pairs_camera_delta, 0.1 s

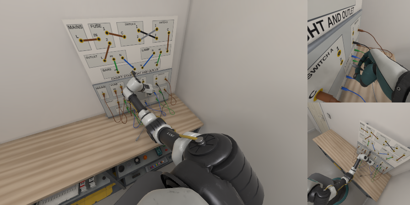R -60 -89 845, -18 32 93, 93 -26 27, 0, tips 20 35 106, 19 55 108, 7 45 62, -10 43 56, -22 42 51. Base. Head -44 43. Camera 750, 0 -73 -68

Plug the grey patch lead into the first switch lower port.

position x=-7 y=-10 z=+15 rotation rx=-0.2 ry=+0.0 rz=+0.1 thumb thumb_x=+2 thumb_y=+19 thumb_z=-11 index index_x=+4 index_y=-17 index_z=-13 middle middle_x=+0 middle_y=+0 middle_z=+0 ring ring_x=+0 ring_y=+0 ring_z=+0 little little_x=+0 little_y=+0 little_z=+0
